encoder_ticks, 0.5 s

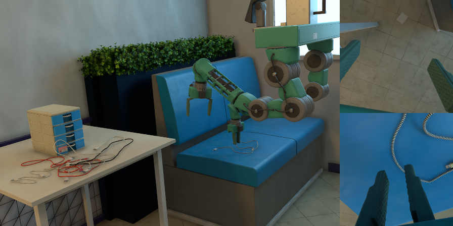R joints 3 3 36 52 144 111 -27, 517 -265 540, 0 -1 -100, -21 -98 1, 24. L joints -5 -25 95 54 115 153 81, 468 202 854, 17 0 -99, -62 -78 -11, 104. Torso joints 94. Base. Camera -611 1711 1279, 63 -75 -22, -77 -63 -8
2082,2085,2455,2639,3681,3308,1742,24,1996,1765,3131,2664,3354,3789,2966,104,94,0,0,2048

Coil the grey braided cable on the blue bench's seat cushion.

2087,2136,2393,2601,3722,3237,1844,16,1996,1764,3131,2665,3353,3789,2965,104,94,0,0,2048
